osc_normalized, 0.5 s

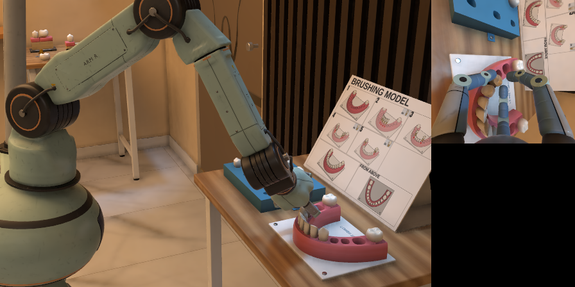R 503 -247 82, 63 44 -64, 75 -53 39, 24, tips 0 -22 146, 13 7 144, -19 12 146. Base. Camera -80 -1207 658, 33 87 -36, 93 -36 -2

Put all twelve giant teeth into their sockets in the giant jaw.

[0.192, 0.511, 0.204, 0.017, -0.009, 0.471, 0.49, 0.000, -0.009, 0.000, 0.040, 0.029, 0.017, -0.006, 0.003, 0.000, 0.000, 0.000, 0.000]
